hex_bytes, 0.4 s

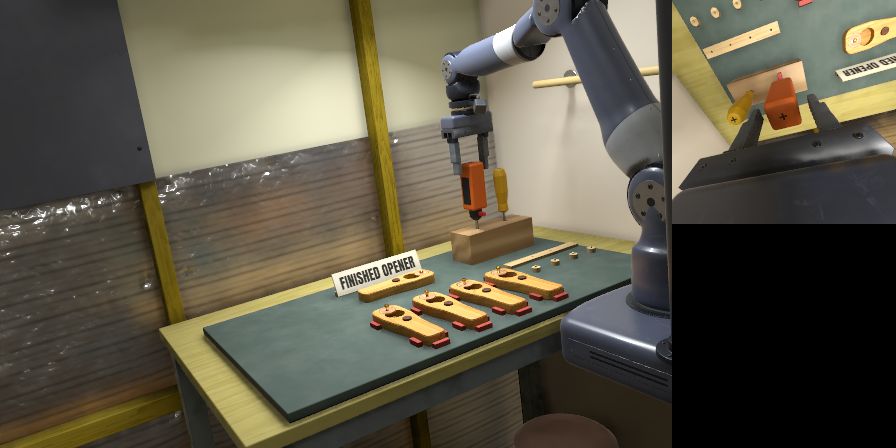R 281 204 1387, -1 100 -1, -89 -1 -46, 66. Base. Camera 437, -3 20 98, 99 15 0

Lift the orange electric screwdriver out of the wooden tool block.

8027FB978800800800665800800800
